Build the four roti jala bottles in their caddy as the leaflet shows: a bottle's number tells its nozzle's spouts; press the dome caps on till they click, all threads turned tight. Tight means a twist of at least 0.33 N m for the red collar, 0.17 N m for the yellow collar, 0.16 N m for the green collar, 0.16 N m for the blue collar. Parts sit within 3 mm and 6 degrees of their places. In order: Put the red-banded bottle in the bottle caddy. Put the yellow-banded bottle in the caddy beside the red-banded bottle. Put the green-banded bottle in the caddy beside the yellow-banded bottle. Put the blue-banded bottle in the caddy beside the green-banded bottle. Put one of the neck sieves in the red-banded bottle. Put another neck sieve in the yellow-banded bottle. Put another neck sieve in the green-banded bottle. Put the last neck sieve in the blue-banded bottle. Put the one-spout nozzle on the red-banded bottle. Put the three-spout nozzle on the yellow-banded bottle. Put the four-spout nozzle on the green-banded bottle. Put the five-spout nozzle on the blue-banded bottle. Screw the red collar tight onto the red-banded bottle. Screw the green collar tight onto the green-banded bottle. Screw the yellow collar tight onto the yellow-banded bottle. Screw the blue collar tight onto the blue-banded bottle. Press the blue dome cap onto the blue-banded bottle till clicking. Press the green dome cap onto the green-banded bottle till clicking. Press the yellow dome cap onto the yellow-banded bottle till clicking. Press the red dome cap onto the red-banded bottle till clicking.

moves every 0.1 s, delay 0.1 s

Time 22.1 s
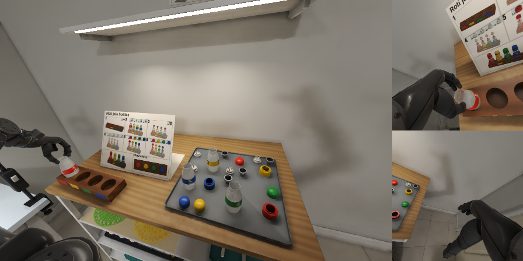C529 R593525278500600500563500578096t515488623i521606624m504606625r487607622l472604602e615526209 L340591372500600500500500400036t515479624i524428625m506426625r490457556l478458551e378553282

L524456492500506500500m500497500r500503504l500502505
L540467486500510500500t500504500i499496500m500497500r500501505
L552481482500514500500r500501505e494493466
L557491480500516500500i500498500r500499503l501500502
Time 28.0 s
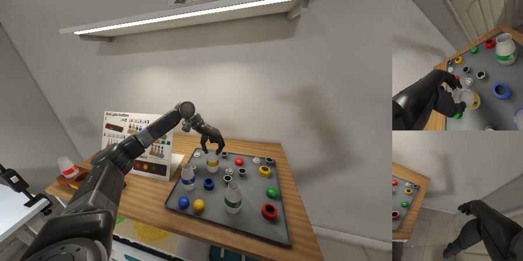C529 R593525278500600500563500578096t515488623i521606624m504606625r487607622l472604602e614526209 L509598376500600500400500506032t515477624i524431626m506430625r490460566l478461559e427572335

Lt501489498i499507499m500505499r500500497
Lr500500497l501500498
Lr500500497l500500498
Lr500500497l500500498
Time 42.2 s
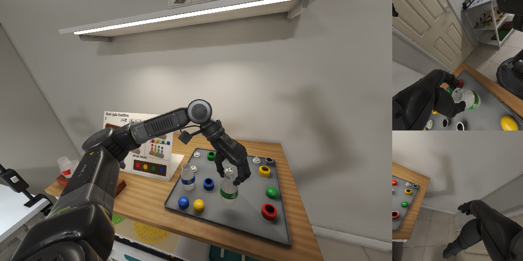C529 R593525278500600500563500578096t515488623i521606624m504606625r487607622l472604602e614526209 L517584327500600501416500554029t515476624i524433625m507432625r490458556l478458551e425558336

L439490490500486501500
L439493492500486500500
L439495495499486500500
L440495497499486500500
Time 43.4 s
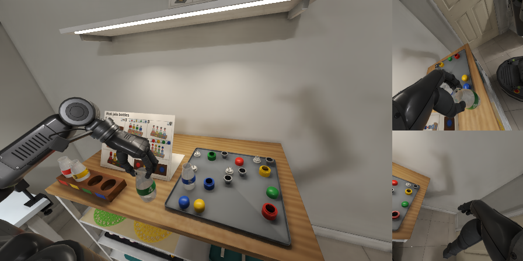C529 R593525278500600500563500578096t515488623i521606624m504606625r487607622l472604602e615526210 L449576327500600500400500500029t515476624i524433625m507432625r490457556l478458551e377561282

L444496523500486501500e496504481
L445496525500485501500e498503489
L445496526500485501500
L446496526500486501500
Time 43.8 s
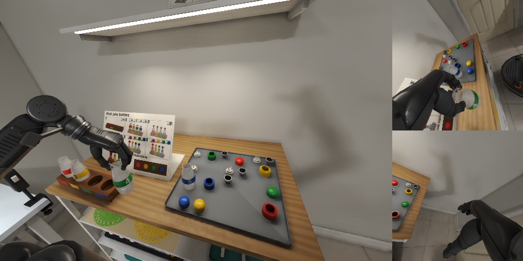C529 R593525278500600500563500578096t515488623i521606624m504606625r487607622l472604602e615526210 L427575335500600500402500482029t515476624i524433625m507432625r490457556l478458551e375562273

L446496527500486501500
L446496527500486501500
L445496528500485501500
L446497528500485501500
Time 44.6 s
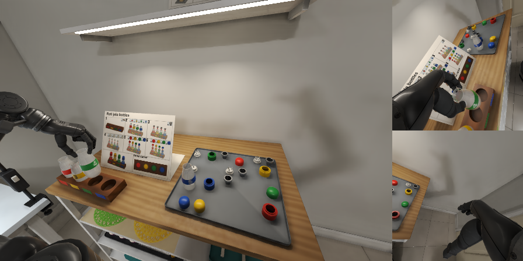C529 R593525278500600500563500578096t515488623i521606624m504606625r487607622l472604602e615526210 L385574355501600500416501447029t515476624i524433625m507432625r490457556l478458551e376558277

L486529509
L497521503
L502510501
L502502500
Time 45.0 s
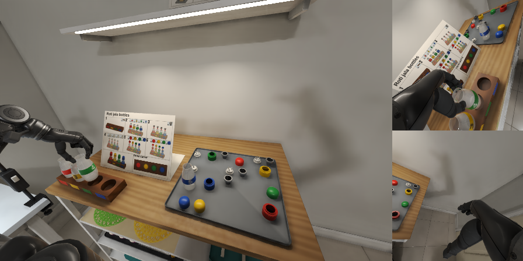C529 R593525278500600500563500578096t515488623i521606624m504606625r487607622l472604602e615526210 L377584358500600500420500441029t516476624i524432625m506432625r490457556l478458551e376560278

hold
L501499500
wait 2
L502498500
L503498501
Lt500484496
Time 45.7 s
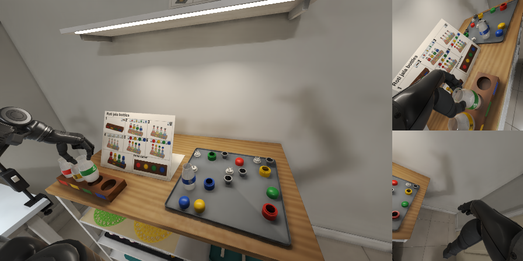C529 R593525278500600500563500578096t515488623i521606624m504606625r487607622l472604602e615526210 L377585359500600500419500441029t516476624i524432625m506432625r490457556l478458551e376560278

hold
hold
L501506500
L501513500
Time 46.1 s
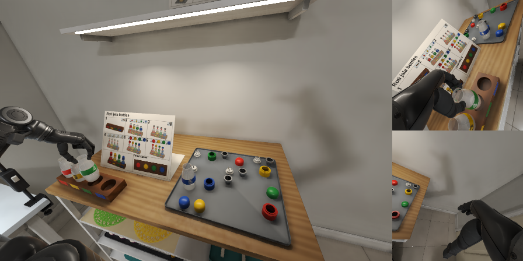C529 R593525278500600500563500578096t515488623i521606624m504606625r487607622l472604602e615526210 L378585359500600500419500441029t515476624i524432625m506432625r490457556l478458551e376560278

L501519500
L501521500
L501520500
L501518500
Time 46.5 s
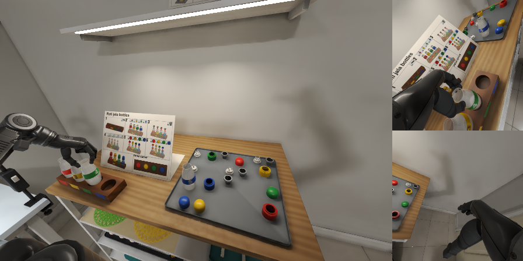C529 R593525278500600500563500578096t515488623i521606624m504606625r487607622l472604602e615526210 L378591359500600500419500441029t515476624i524432625m506432625r490457556l478458551e376562277

L501510500
L501504499
hold
hold
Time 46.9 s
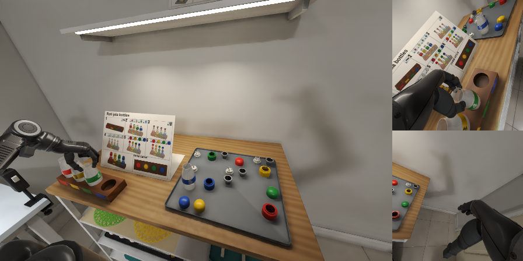C529 R593525278500600500563500578096t515488623i521606624m504606625r487607622l472604602e615526210 L378596359500600500419500441029t515476624i524433625m506432625r490457556l478458551e376563276

hold
L501500501t501492498i499504499m500504499
L501499500t500499500i500500501m500500501
Lt500501500i500499500m500499500
L500497500t500501500i500498500m500498500
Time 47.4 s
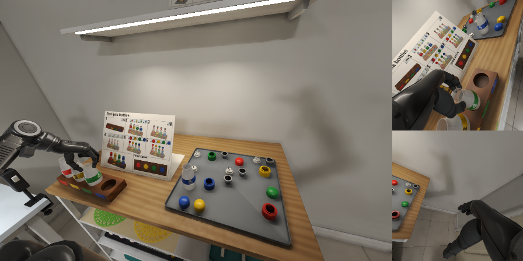C529 R593525278500600500563500578096t515488623i521606624m504606625r487607622l472604602e615526210 L378596359500600500419500441031t515477624i524432626m506432625r490457556l478458551e376563276

L501488500t500502500m500498500
L503477500t500499500i500500499m500500499
L512466499500503500500t500505500i500494500m500494500r500500501l500500501
L524463498500507500500t500508500i500489500m500490500r500500503l500502504
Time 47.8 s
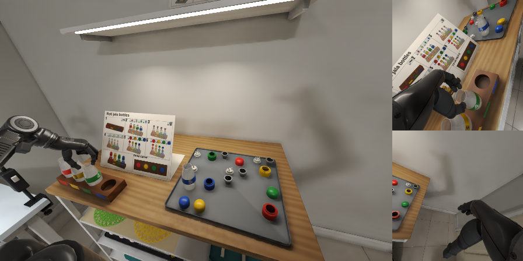C529 R593525278500600500563500578096t515488623i521606624m504606625r487607622l472604602e615526210 L378591359500600500419500441033t515479624i524430625m506430625r490457556l478458551e376562276

L540471497500512500500r500503505l501503504
L552485496500516500500r500502506l500501504
L559494496500518500500m501498500r500501503l500500502e503505511
L560497496500519500500r500500502l500500502
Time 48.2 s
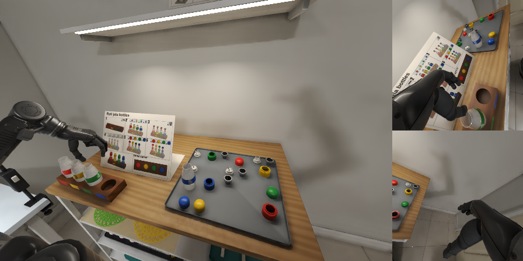C529 R593525278500600500563500578096t515488623i521606624m504606625r487607622l472604602e615526210 L393582358500600500411500455051t515486624i524420625m506420625r490460562l478460555e376560279

L560497496499519500500r500500502
L560497496499519499500l501500502
L560498496500518499500r500500502
L560498495500518499500r500500502l501500502
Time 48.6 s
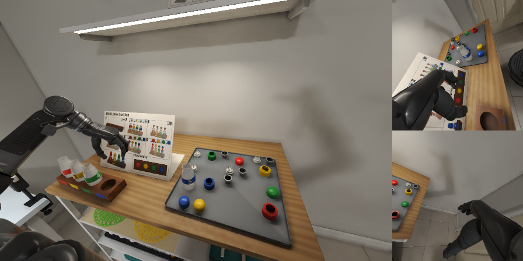C529 R593525278500600500563500578096t515488623i521606624m504606625r487607622l472604602e615526210 L416581357500600500402500478052t515487624i524420625m507420625r490460564l478461558e378560285

L560497495500518500500r500500502
L560497495500519500500
L560497496500519500500l500500501
L560497496500519499500
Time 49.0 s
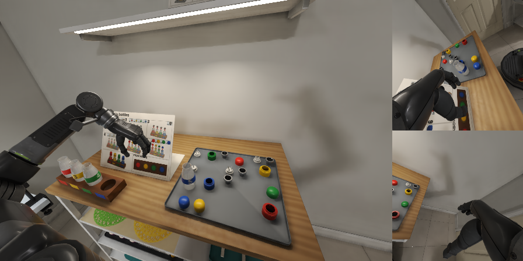C529 R593525278500600500563500578096t515488623i521606624m504606625r487607622l472604602e615526210 L438580355499600500400499503052t515487624i524420625m507420625r490460566l479461559e382559295

L560497496500518499500
L560497495500518499500
L559497495500518500500
L559498495500519500500
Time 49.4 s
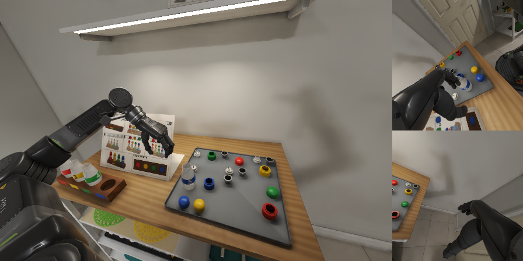C529 R593525278500600500563500578096t515488623i521606624m504606625r487607622l472604602e615526210 L461580354500600500404500527052t515487624i524420625m507420625r490460566l479461560e390558309

L555503495500517500500
L548509495500515499500
L530515497500509499500e518498516
L514518498
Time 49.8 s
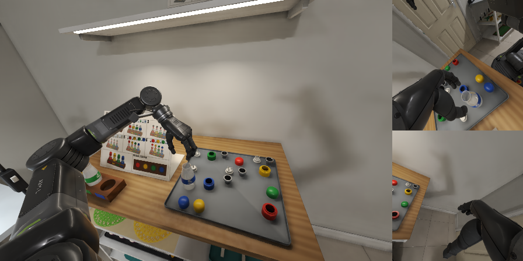C529 R593525278500600500563500578096t515488623i521606624m504606625r487607622l472604602e614526209 L481582353500600500412500547052t515487624i524420625m507420625r490460566l479461560e403557322

L502512499501501500500
L499506498
hold
hold
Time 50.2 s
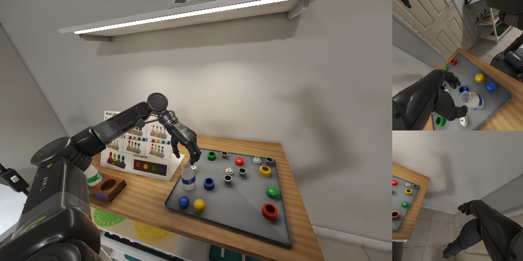C529 R593525278500600500563500578096t515488623i521606624m504606625r487607622l472604602e614526210 L482587353500600500413500549052t515487624i524420625m507420625r490460566l479461560e405557324

hold
hold
L500498498
L499498497
hold
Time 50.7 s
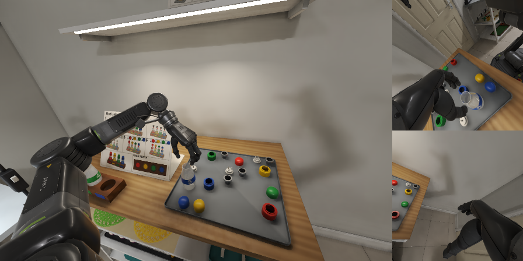C529 R593525278500600500563500578096t515488623i521606624m504606625r487607622l472604602e614526210 L482587353500600500413500549052t515487624i524420625m507420625r490460566l479461560e404557323

hold
hold
hold
L501509499
L501520499500500499500
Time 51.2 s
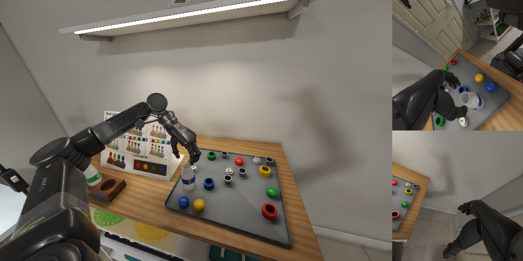C529 R593525278500600500563500578096t515488623i521606624m504606625r487607622l472604602e614526210 L482586353500600500413500549052t515487624i524420625m507420625r490460566l479461560e404557323

L501528499
L500527499
L500517499
hold
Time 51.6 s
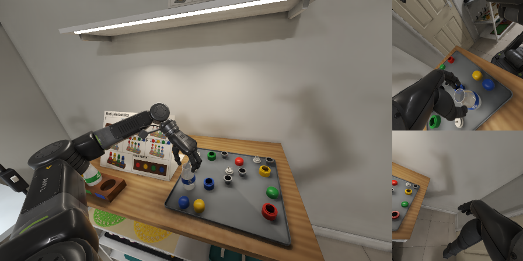C529 R593525278500600500563500578096t515488623i521606624m504606625r487607622l472604602e614526210 L482597353501600500413500549052t515487624i524420625m507420625r490460566l479461560e403559322

L501499498500500500500
Lt500497500i500503500m500503500
Lt500491500i500508500m500508500
L500499499t500488500i500512500m500512500
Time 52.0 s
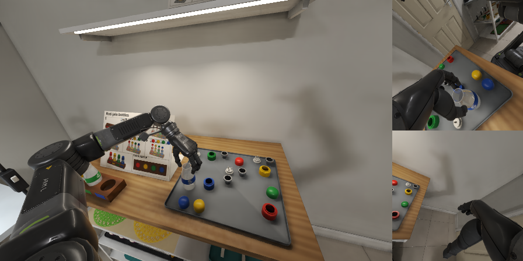C529 R593525278500600500563500578096t515488623i521606624m504606625r487607622l472604602e614526210 L483597353500600500413501549049t515485624i524421625m507422625r490460566l479461560e403559322

Lt500489500i500512500m500511500
Lt500499500i500501500m500501500
Lt500494499i499501499m500501499r500500498l500500498
Lt501487497i499504499m499504498r500500497
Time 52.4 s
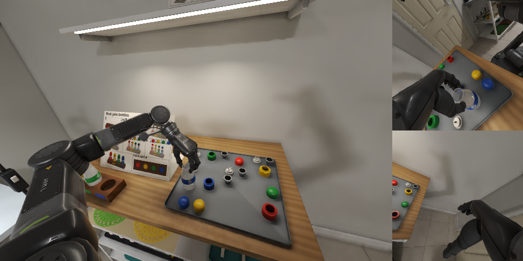C529 R593525278500600500563500578096t515488623i521606624m504606625r487607622l472604602e614526210 L482598353500600500413501549032t515477624i524430625m507430625r490460566l479461560e403559322

Lt501485496i499507498m499507497r500500497l501500497
Lt501487497r500500497
Lt501486497i499510498m500509498r500500497l501499498
Li499509498r500500497l501499498
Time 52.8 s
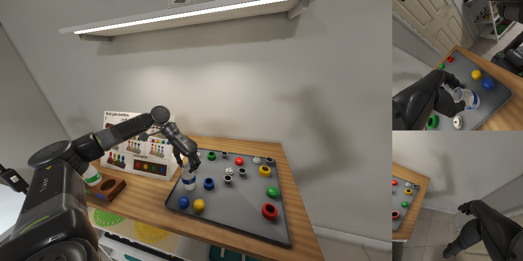C529 R593525278500600500563500578096t515488623i521606624m504606625r487607622l472604602e614526210 L482598353500600500413501549029t515475624i524431625m506431624r490460562l479461556e403559322

Lr500500497l500500498
Lt501484496l500500498
Lr500499497l500500498
L500492499
L500482499l500499498
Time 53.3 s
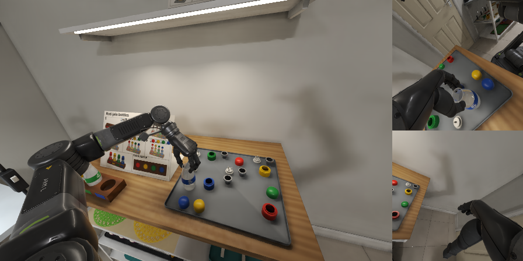C529 R593525278500600500563500578096t515488623i521606624m504606625r487607622l472604602e614526210 L482598353500600500413501549029t515475624i524432625m506431625r490460559l479460553e403559322

L492472499500497500500
L478467498500493500500r499499499
L461470498500489500500
L449480498500486500500
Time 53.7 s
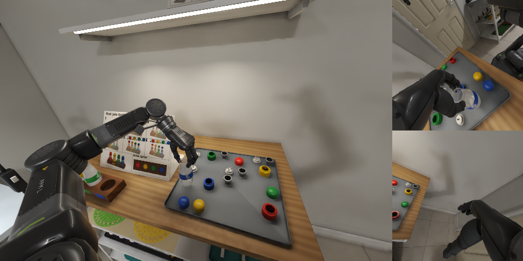C529 R593525278500600500563500578096t515488623i521606624m504606625r487607622l472604602e614526209 L479589353500600500411501546029t515475624i524432625m506431625r490459557l478459551e401558321

L442489499500484500500r500498499l500499499
L440493499500483501500
L440492499500483501500e472503461
L441492498500483501500e476506462
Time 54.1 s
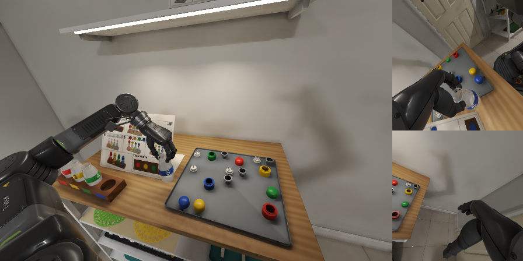C529 R593525278500600500563500578096t515488623i521606624m504606625r487607622l472604602e615526210 L459584353501600500404501527029t515475624i524432625m506431625r490457556l478458551e389558307

L441492499500483500500e479506462
L441493499500483500500
L441493499500483500500
L441493499500483501500
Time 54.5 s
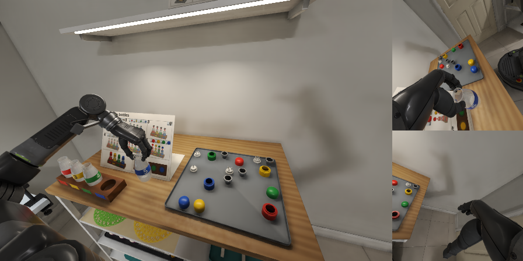C529 R593525278500600500563500578096t515488623i521606624m504606625r487607622l472604602e615526210 L436581352501600500400501505029t515475624i524432625m506431625r490457556l478458550e381559293

L441492499500483501500
L441492499500483501500
L443495500500484501500
L447502500500485500500e496504485
